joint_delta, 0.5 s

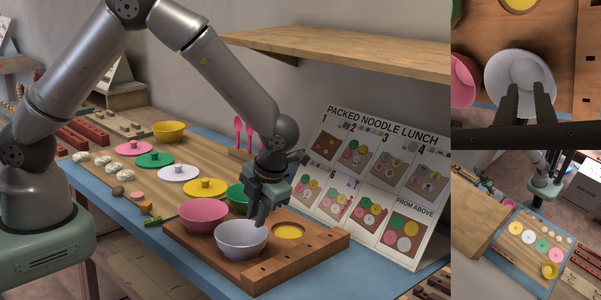R joints 49 36 7 104 11 53 -51, 413 -287 113, 0 31 -95, 1 -95 -31, 19. Torso joints 499. Base. Camera -239 -1023 650, 57 74 -36, 79 -62 -2

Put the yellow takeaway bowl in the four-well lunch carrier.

R387447529588539427633503 B500500500
